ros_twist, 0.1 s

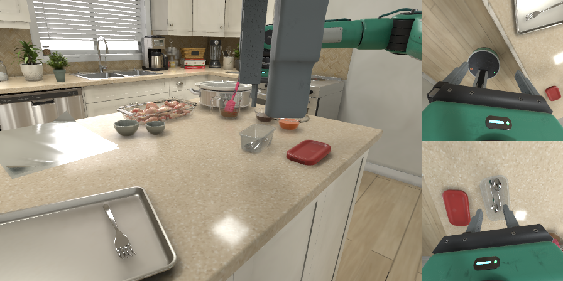R 344 -732 157, 1 0 -100, 85 -53 0, 47. L 496 -71 325, 0 0 -100, 0 -100 0, 110. Camera 540 127 351, -3 -93 -35, -100 2 3

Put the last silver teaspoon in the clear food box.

right_twist: {linear: {x: 0.005, y: -0.003, z: -0.001}, angular: {x: 0.00, y: 0.00, z: 0.00}}
right_gripper: {position: 0.063}
left_twist: {linear: {x: 0.000, y: 0.000, z: 0.000}, angular: {x: 0.00, y: 0.00, z: 0.00}}
left_gripper: {position: 0.110}
